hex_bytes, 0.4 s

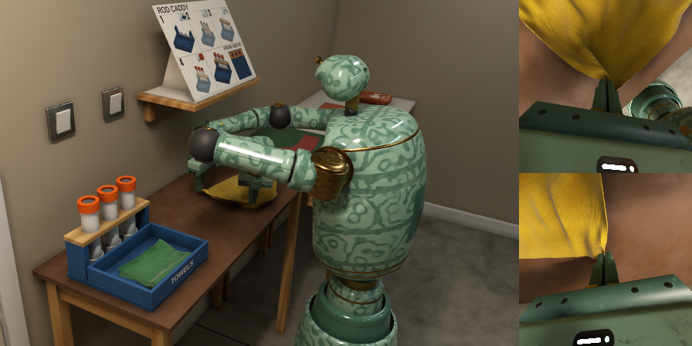R -160 767 1513, -5 100 7, -42 4 -91, 2. L 28 756 1420, -5 98 19, 100 4 7, 2. Base. Camera 805, 3 42 91, 100 -7 0

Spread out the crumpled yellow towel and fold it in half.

83F7D67E07F981E88EFFF7E58067E77F780081EFE5800800800
